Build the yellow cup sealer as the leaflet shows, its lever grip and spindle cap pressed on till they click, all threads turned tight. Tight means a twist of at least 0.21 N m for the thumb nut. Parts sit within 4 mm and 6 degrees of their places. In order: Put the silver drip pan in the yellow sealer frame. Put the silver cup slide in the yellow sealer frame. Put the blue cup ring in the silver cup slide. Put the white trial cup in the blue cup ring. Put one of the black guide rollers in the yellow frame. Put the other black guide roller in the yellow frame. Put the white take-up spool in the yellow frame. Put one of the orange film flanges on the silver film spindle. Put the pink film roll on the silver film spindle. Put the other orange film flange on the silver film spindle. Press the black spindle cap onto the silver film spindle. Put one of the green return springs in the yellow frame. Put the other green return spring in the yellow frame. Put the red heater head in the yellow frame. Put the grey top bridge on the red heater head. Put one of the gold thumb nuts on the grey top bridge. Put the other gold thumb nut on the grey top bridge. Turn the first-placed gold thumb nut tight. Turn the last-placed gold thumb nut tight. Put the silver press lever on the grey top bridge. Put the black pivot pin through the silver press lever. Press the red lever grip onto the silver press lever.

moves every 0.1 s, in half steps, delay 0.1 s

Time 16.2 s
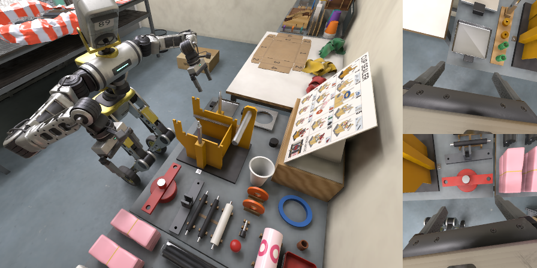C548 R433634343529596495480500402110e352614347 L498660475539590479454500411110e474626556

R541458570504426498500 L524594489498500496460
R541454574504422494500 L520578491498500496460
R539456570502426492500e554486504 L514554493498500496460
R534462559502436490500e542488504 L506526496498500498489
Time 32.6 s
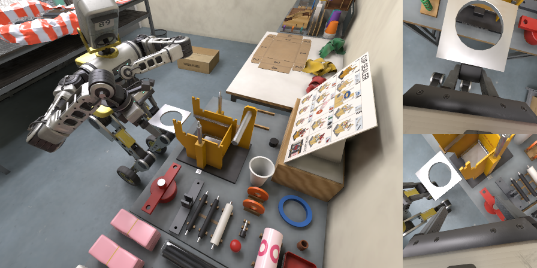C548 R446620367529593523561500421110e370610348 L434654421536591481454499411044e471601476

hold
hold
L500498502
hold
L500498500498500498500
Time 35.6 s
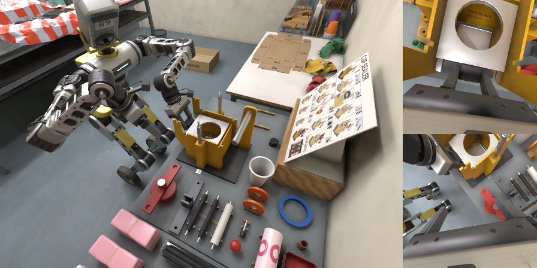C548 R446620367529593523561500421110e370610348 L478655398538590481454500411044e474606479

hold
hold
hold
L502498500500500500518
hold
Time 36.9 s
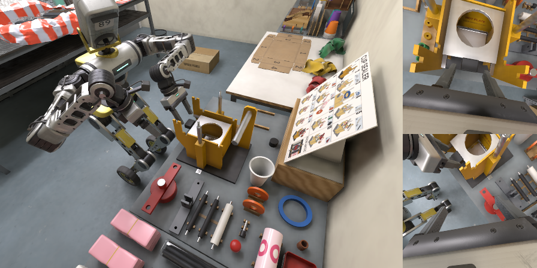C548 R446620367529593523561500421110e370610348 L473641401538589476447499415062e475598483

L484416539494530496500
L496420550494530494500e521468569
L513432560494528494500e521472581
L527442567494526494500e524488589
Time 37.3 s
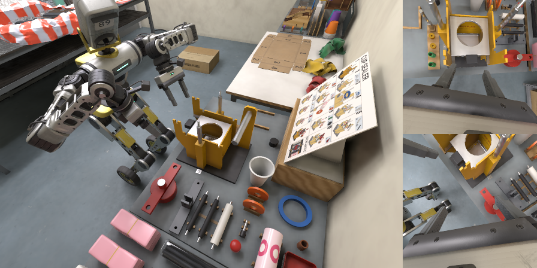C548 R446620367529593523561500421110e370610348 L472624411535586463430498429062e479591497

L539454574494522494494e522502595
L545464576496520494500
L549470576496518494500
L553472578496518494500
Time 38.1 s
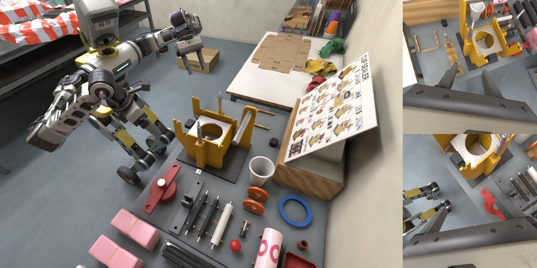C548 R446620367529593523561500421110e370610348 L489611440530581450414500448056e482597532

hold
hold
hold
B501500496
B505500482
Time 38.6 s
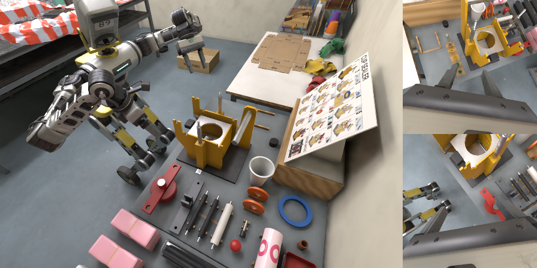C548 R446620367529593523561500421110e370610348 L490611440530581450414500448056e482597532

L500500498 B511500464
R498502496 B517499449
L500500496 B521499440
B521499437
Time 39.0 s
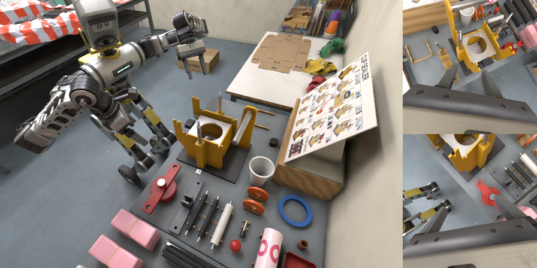C548 R435620354532593518549500413110e358610346 L489611420523581446408500461056e494597513

B519499441
B515499453
B510499469
L502500502 B505500488
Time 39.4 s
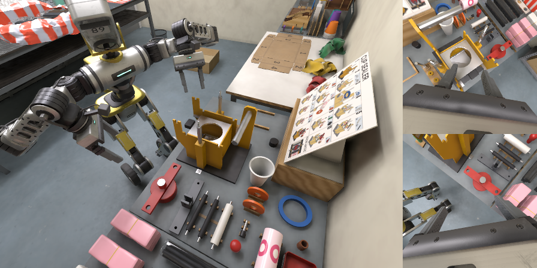C548 R423620343535593514537500407110e347610346 L485611401516581443404500474056e503597494

R502498502 L502500504 B509500499
B521500502
R504502498 B536500500
B548500500
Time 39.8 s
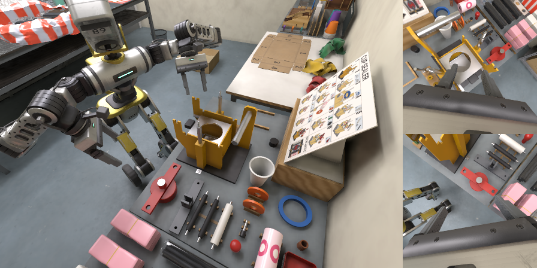C548 R428620337535593514536500407110e351610340 L491611395515581443403500474056e510597485

B557500500
B561500500
B562500499
B558500499
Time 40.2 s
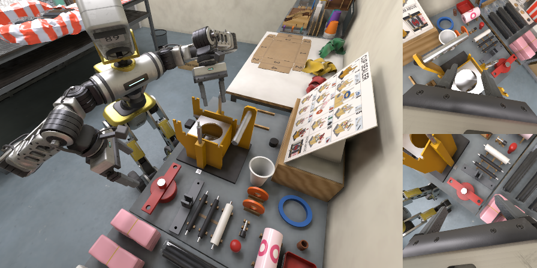C548 R444620321535593514536500407110e364610327 L507611379515581443403500474056e523597472

B551500500
B540500500
B527500500
B512500500
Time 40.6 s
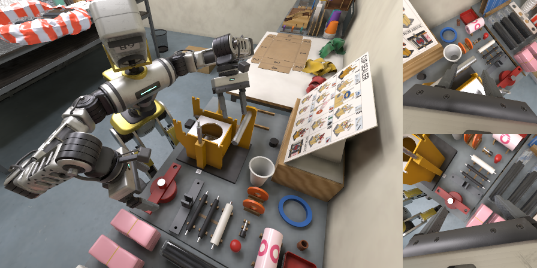C548 R459620305534593514536501407110e381610309 L522612363515581443403500475056e540597454

B504500507
B504500522
B510501540
R504502500 L504502502 B515501555
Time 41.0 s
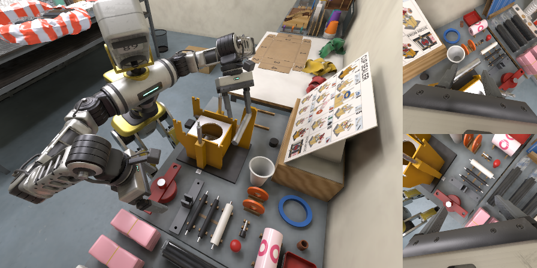C548 R465620306534593515540500408110e385610307 L525611366517581444404500471056e541597456

R504502502 B518501563
B518501565
B517501560
B514500550
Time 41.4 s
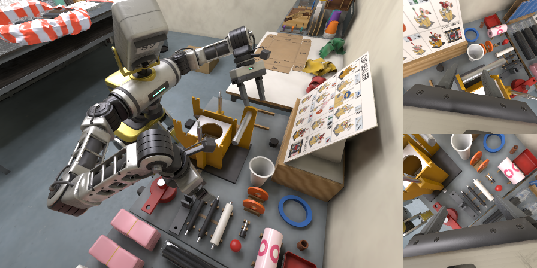C548 R493620312531593521556500417110e413610299 L541611383527581448411500454056e540597473

B509500535
R498498498 L498498498 B504500517
hold
R498498498
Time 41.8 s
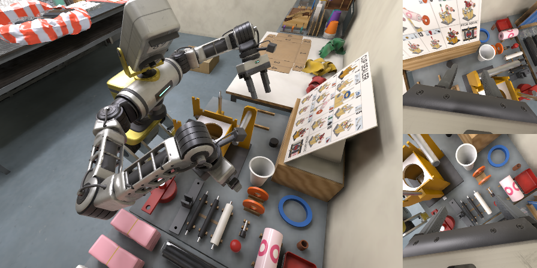C548 R506620316529593524563500422110e431610296 L547611391532581450416500446056e537597483

R498500498 L500500498
hold
hold
R508508500496492496500 L514516511
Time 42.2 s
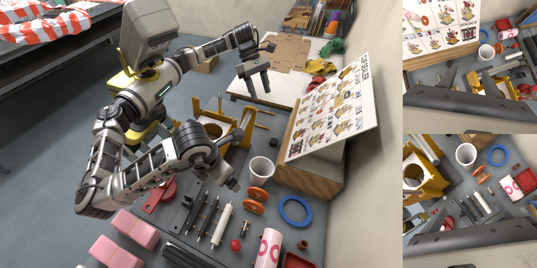C548 R505620316529593524563500422110e430610296 L547611390532581450416500446056e537597483

R520516499492484494500 L531536525
R534526499486474491500 L545560534
R544536498479462487500 L551578534
R556548498473450483500 L549592526
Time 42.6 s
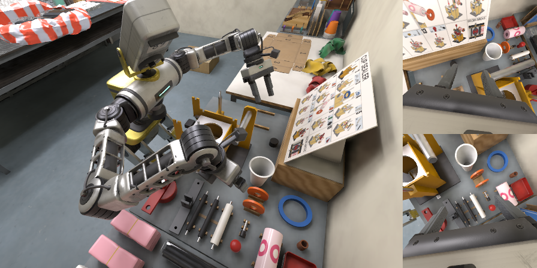C548 R511625316531593520576488436110e434612296 L556623397532581450416500446056e537605491

R566556495467442481500 L545598516
R576564495461436480500 L538600508
R582568497457432482500 L534602505e497536516
R584570496455430484500e527512513 L530604501e496534510
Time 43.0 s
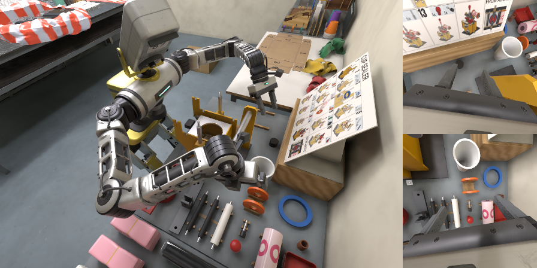C548 R525636315536592512591468475110e439616298 L563641399531581450416500446056e536613495

R586572496455430484500e545518520 L530604499e498534502
R586570494455432486500 L528604499
R584572498454434490460 L528600499
R582572497452434492460 L524586499
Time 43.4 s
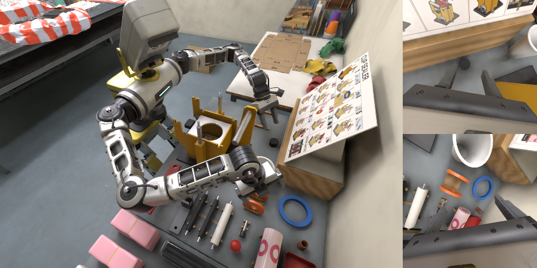C548 R545654314543591500583461541108e452621304 L570666399532581450416500446056e535623496

R580574499452436494460 L520564499
R578572499452438496471 L510534500
R572566499454442496500 L502512500
R562558499460450498500 L500500500
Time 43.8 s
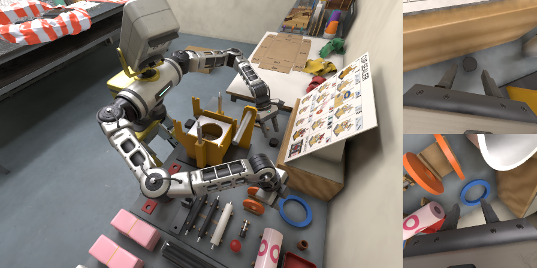C548 R562669314547587490552481583048e464625313 L573675399532581450416500446056e535626495

R550548500468460499500 L500500500500500502500
R536534500476470499500 L500498500
R524522499482480499500
R512512499
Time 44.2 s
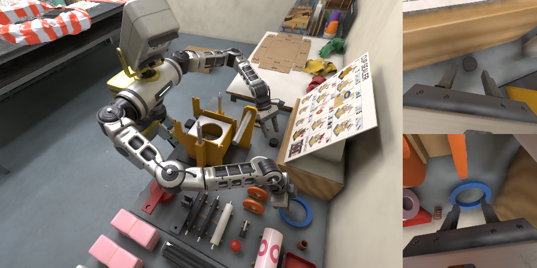C548 R570677314551585485531498595048e470628320 L573675399531581450416499446056e535626495

R504504500498498500500
R500500498
hold
hold
hold
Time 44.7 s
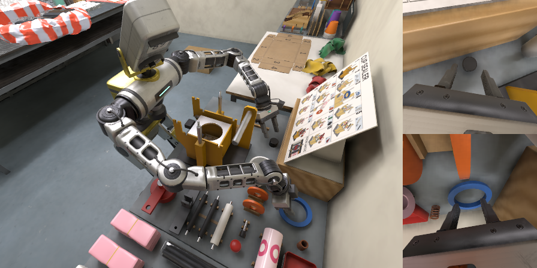C548 R570678314551585485530499595048e470628320 L573675399531581450416499446056e535626495

hold
R508512498
R516526495
R520532497
R518528497
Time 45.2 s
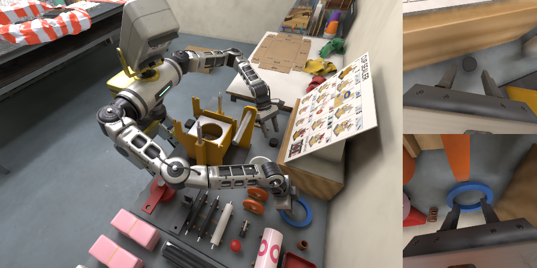C548 R573682313551585485530499595048e473630325 L573675399531581450416499446056e535626495

R516524497
R512520496
R506510498
R502502498500500500522
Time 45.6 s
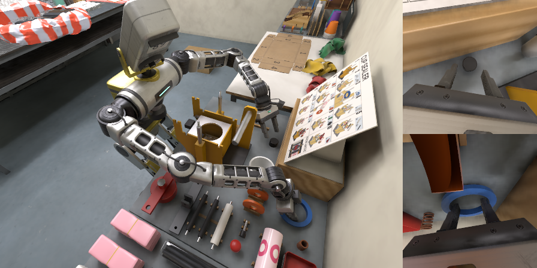C548 R575686313550585485530499595048e476631330 L573675399531581450416499446056e535626495

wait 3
R500500500
hold
hold
R498474502500502500500
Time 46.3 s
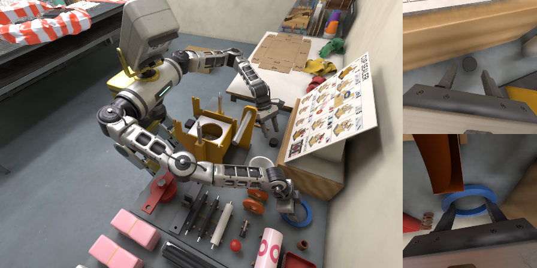C548 R576686313550585485530499595066e477631330 L573675399531581450416499446056e535626495

R494446504500504500500
R482420511500508500500e478458459
R469412519500510502500e472456453
R457408528500510502500e468458453
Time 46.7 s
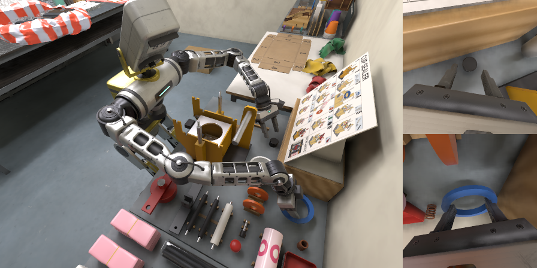C548 R573674314550585483534499594066e473624322 L573675399531581450416499446056e535626495

R453408534500510502500e468462461
R452410538500508502500e475456469
R450412540500508502500
R448414542502508500500
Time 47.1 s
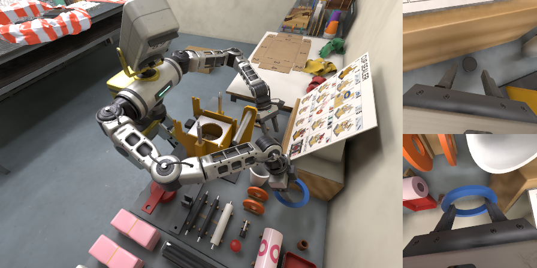C548 R564657321548585480540500592066e468617316 L573675399531581450416499446056e535626495

R446416548502508500500
R444420550500508502500
R444424554500508502500
R442428558502510502500
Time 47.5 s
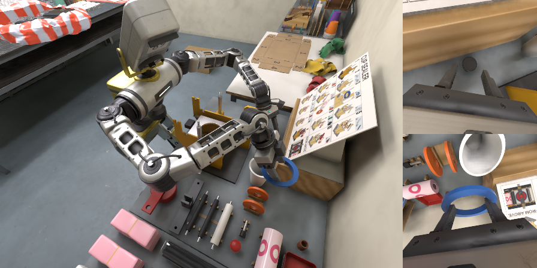C548 R551637332546585476546500589066e463607313 L573675399531581450416499446056e535626495

R441432563502510502500
R439438569500510502500
R435446573500510500500e505454516
R433458577500510500500e499440518
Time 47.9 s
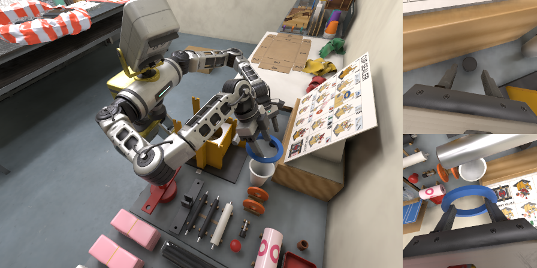C548 R538623345544586473552499585066e463599314 L573675399531581450416499446056e535626495

R431470581500510502500e493426522
R431486583500510502500e489418530
R429500583500512502500e490420536
R429518581502512502500e502442540
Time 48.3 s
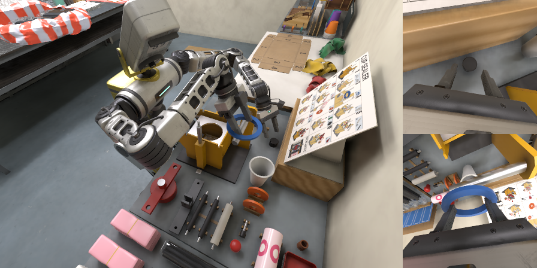C548 R524618362542585470559500581066e461583320 L573675399531581450416499446056e535626495

R431534579502512500500e508452544
R435550571500514500500e516466545
R441562565500514500500e528486547
R448576554500514500500e538506544
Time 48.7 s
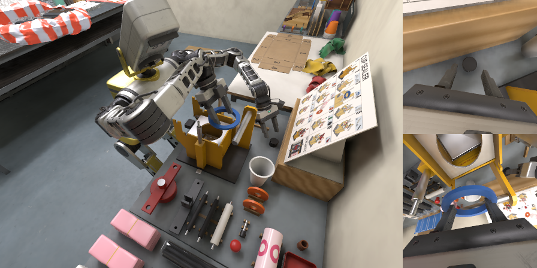C548 R509626378539585465566500575066e465576330 L573675399531581450416499446056e535626495

R456584544500512500500e542514544
R469576527500512500500
R483562515500510500500
R492536506
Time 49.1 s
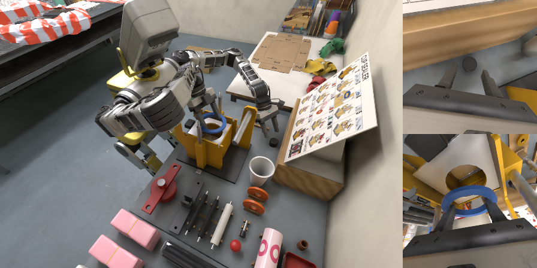C548 R502641385537585462572500569066e471578336 L573675399531581450416499446056e535626495

hold
R500500500
hold
hold
hold
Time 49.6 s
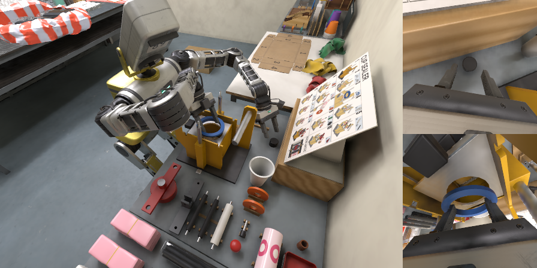C548 R501645386536585461574500568066e473580338 L573675399531581450416499446056e535626495

R500500500
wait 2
R502510500
R502522502
R502526502
R500522500
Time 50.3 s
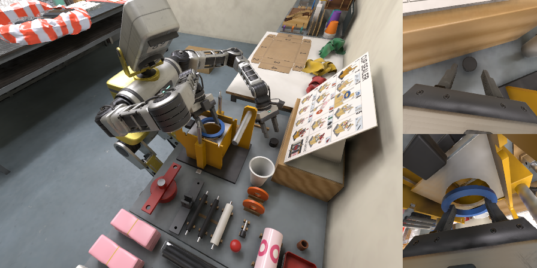C548 R501648386536585461574500568066e475582339 L573675399531581450416499446056e535626495

R500518500
R500516500
R500510500
hold
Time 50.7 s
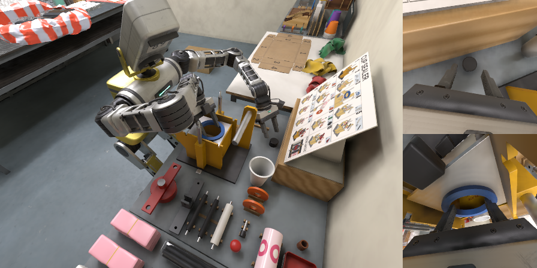C548 R501652386536585461574500568066e476583339 L573675399531581450416499446056e535626495

hold
R498500500500500500490
R498500500500500500490
R500500500500500500490
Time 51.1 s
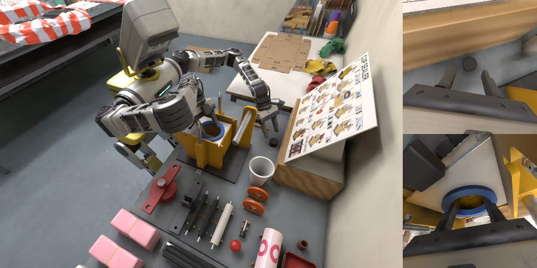C548 R501652386536585461574499568056e476583339 L573675399531581450416499446056e535626495

R500500500500500500494
hold
R500500500
R496490504
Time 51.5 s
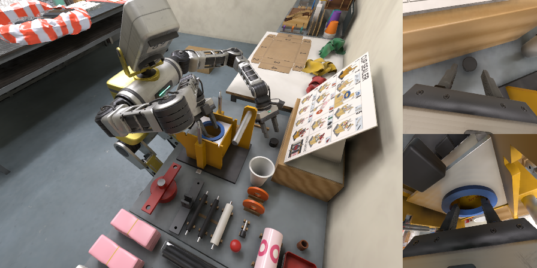C548 R501652386536585461574499568050e476583339 L573675399531581450416499446056e535626495

R489472512
R492458510504506500500
R504454498510514500500
R521450477514520499500
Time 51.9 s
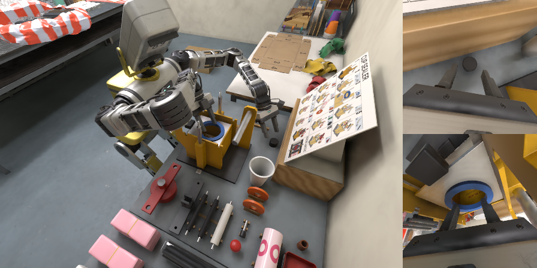C548 R500645387535586463577497564050e474580338 L573675399531581450416499446056e535626495

R538440460518524499500
R552434448518524499500
R560434441518524499500
R562438439516524499500e471496469
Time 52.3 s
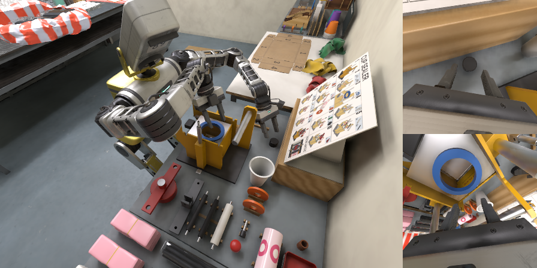C548 R508633379530590468586490551050e468580330 L573675399531581450416499446056e535626495

R566442439516526499500e479496479
R569452437516528499500e490500488
R573462435518530499500
R571480437518532501500
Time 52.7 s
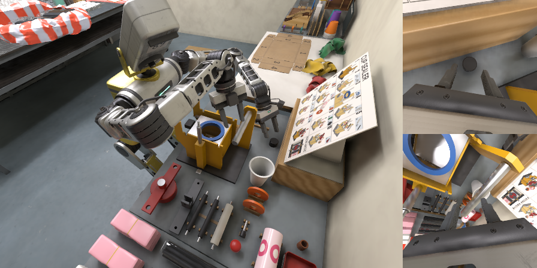C548 R525621364523594475595485528050e464580325 L573675399531581450416499446056e535626495

R570498441520534503500
R564524449520538503485
R558550456520540503500
R549574466518542505500
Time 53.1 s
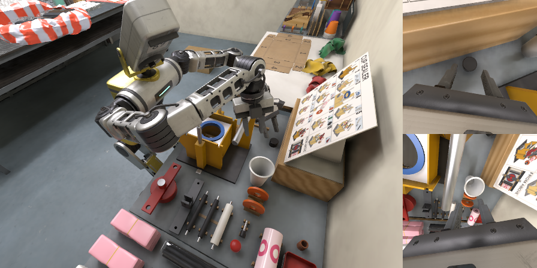C548 R538625353514598485599486499035e469586326 L573675399531581450416499446056e535626495

R539590472518544507500e528548507
R529600479518542509500e524550505
R523602481516542509500
R517590485512536507500
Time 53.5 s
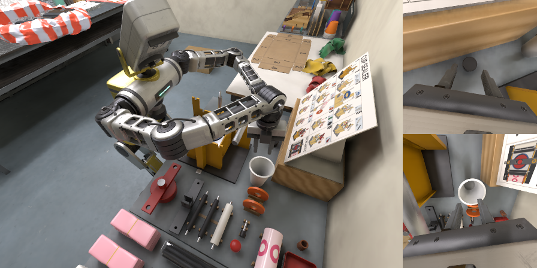C548 R545643348505600494595494471035e473594327 L573675399531581450416499446056e535626495

R512568490508528506500
R506540492506518504500
R504518496
hold
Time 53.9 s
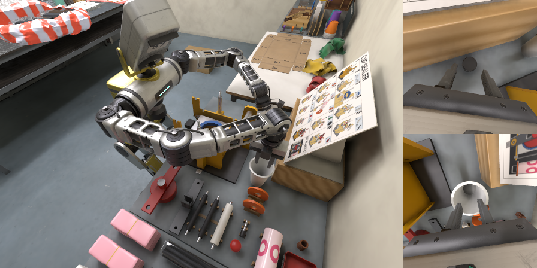C548 R547656345500600500588500453035e477604328 L573675399531581450416499446056e535626495

hold
hold
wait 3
R500514500
R498530502500500502500
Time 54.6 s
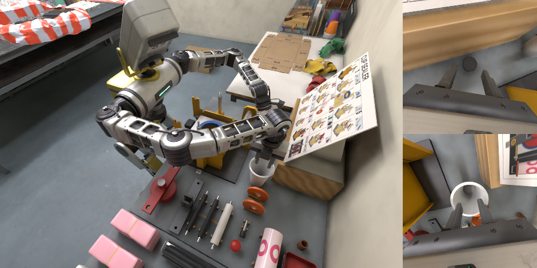C548 R547656346501600500589499453035e477604328 L573675399531581450416499446056e535626495

R498538500
R500536500
R500532500
R500524500
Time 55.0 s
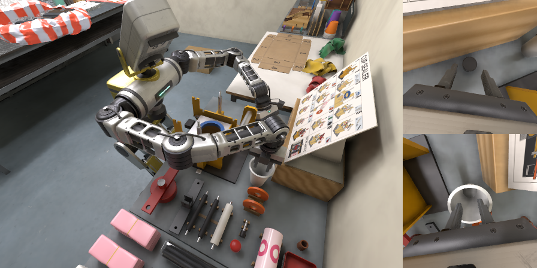C548 R547664346500600500589500453035e477608328 L573675399531581450416499446056e535626495

R500514500
R500504500500500500518
hold
hold
